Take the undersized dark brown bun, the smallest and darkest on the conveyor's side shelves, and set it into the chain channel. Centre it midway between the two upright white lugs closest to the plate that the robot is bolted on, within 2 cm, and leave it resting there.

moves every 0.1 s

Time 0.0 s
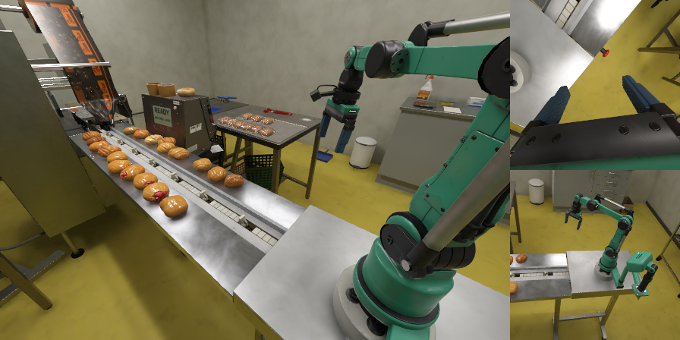C531 R546550365491599506480493598076

hold
R495503503500501501500
R486509508500502503500
R475516515500503505500
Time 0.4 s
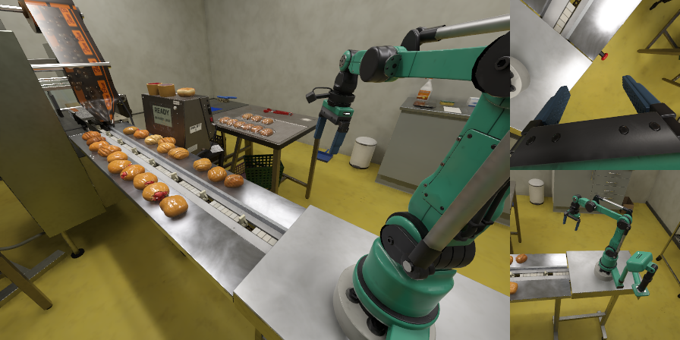C531 R542553368489599506482492598076

R466522521500504507500
R460526525501505508500
R457527527501506508500
R457527527500506508500
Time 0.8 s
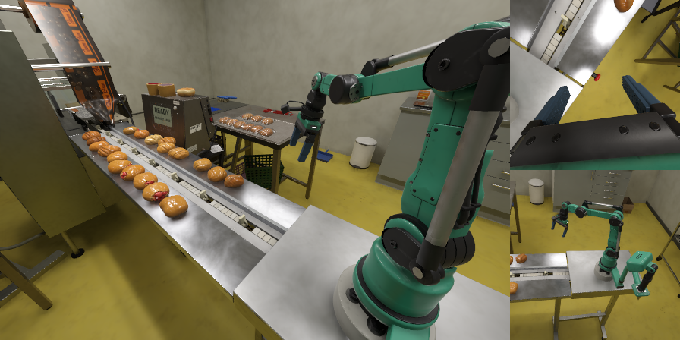C531 R526563378479597508490490599076

R456528528500506509500
R457528527501506509500
R456528527501506509500
R457527527501506509500
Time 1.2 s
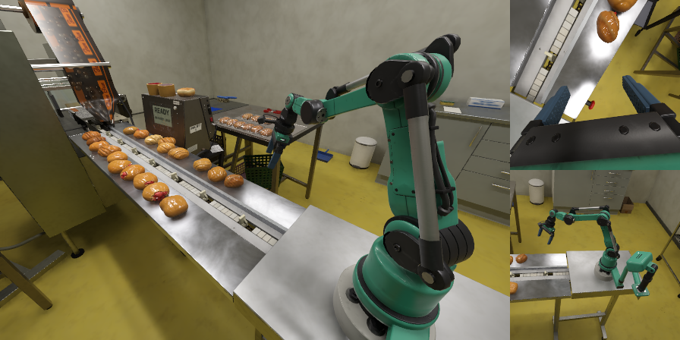C531 R508575389468594510500489599076

R457527527501506509500
R459526526501505509500
R462524524501505508500
R469519520500504506500
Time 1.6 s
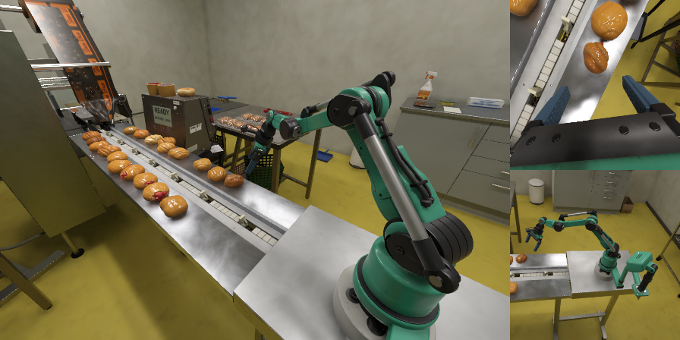C531 R491585400458590514509489599076

R478514515500503505500
R488507508
R495503503501501501500
R499500501
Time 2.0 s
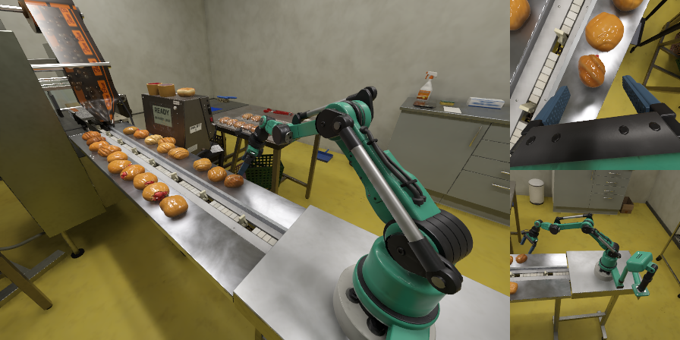C531 R487588402456588515511489599076

hold
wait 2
R496508500
R491517499
R487525500
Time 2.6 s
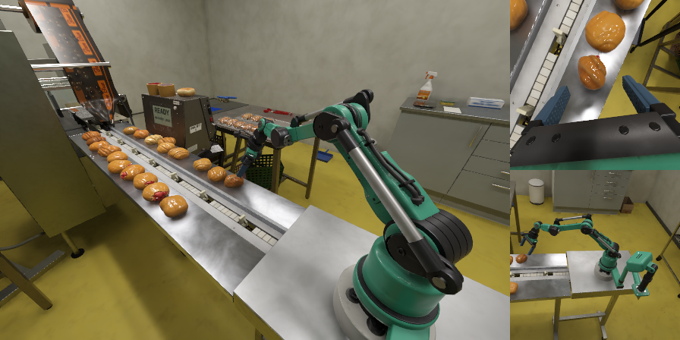C531 R485591402456588515511489599076

R485527501
R487525502
R490520502
R492516502
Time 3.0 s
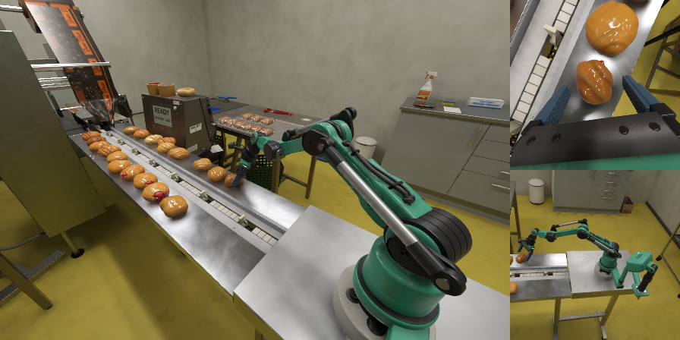C531 R480602403456588515511489599076

R493512502
R496507501
hold
hold
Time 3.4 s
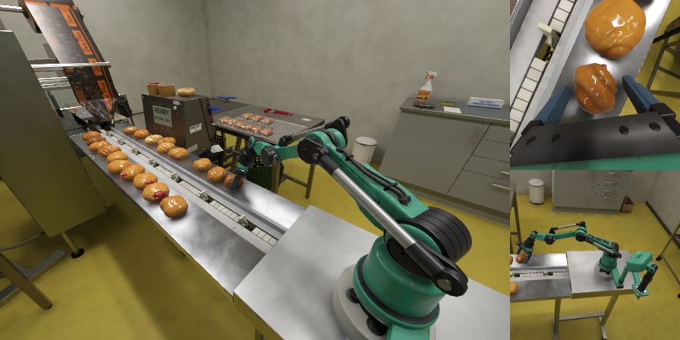C531 R478605404456588515511489599076

R501500500500500500468
hold
hold
hold
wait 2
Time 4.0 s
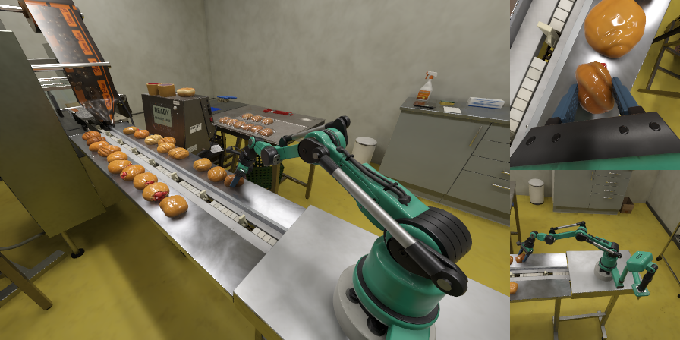C531 R478605404456588515511489599045

R500498500
R500491500
R499482500
R498474497
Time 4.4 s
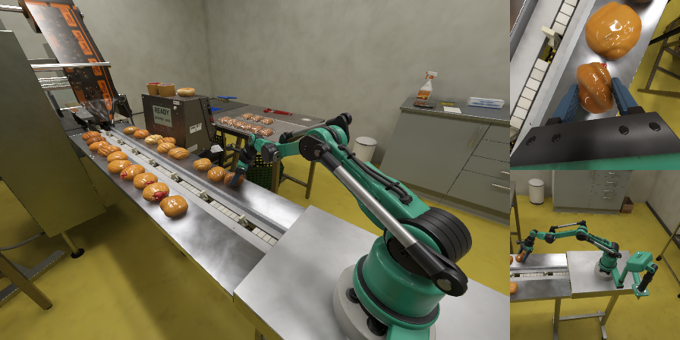C531 R478601404456588515511489599044

R497470494
R497475493
R498482494
R499491497
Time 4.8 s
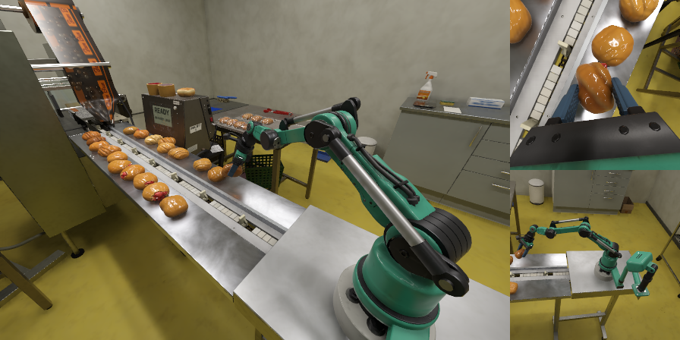C531 R477591401456588515511489599044

R499497499
hold
hold
R497500490
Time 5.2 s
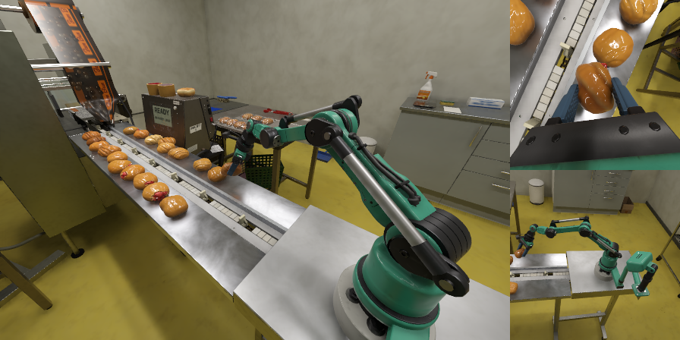C531 R477590401456588515511489599044

R493500479499500499500
R488500466
R485501458499499499500
R484507455500499499500
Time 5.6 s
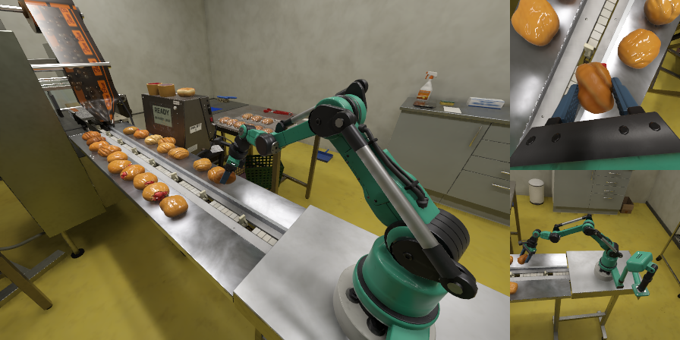C531 R472591386457589514510490599044

R485514457
R490525470499500499500
R495532483
R498531494
